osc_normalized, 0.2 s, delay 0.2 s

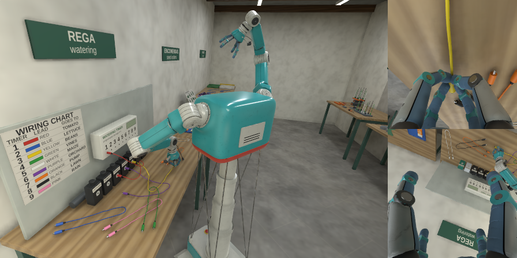R 288 -184 817, 57 28 -77, -26 95 15, 126, tips 0 -73 123, 72 0 123, 0 72 123, -72 0 123. L 346 160 40, 10 -23 -97, 34 92 -18, 6, tips 0 5 120, 9 0 121, 0 -14 124, -13 0 123. Base. Camera -656 778 777, 74 -57 -36, -59 -80 5

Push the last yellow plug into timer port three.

[0.000, 0.000, 0.000, 0.000, 0.000, 0.000, -1.00, 0.000, 0.000, 0.000, 0.000, 0.000, 0.000, 0.000, 0.000, 0.000, 0.000, 0.000, 0.000, 0.065, 0.207, 0.165, 0.021, 0.043, 0.242, 1.00, 0.000, 0.000, 0.000, 0.000, 0.000, 0.000, 0.000, 0.000, 0.000, 0.000, 0.000, 0.000, 0.000, 0.000, 0.000]
